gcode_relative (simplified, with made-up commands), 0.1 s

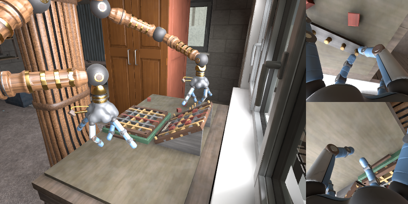R 431 -342 89, -1 0 -100, 12 99 0, 30, tips 0 -24 179, 146 0 157, 0 25 179, -146 0 158. L 747 326 55, 0 0 -100, -83 56 0, 16, tips 0 18 179, 143 0 160, 0 -18 178, -143 0 161. Base. Camera 845 -893 531, -31 87 -38, 94 33 -1

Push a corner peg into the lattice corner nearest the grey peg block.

T1 G91 G1 X0.0 Y0.0 Z0.0 A0.0 B0.0 C0.0 S30.1
T2 G91 G1 X0.2 Y0.1 Z-0.5 A0.0 B0.0 C0.0 S14.0
T2 M100 (thumb) 0.0 -2.5 0.0
T2 M100 (middle) 0.0 2.2 0.4
